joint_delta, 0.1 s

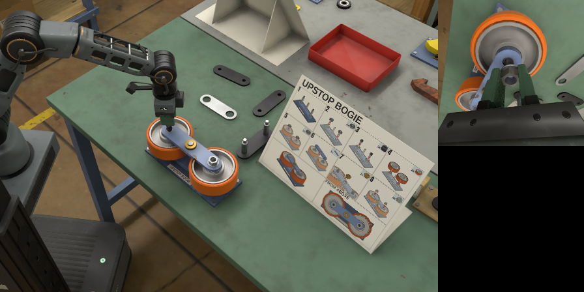R joints 75 27 92 0 60 11, 188 -469 149, 0 0 -100, 100 7 0, 23. Torso joints 505. Base. Camera -773 -741 1229, 63 8 -78, 13 -99 0

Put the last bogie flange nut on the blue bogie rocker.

R501501502500497499488 B500500500
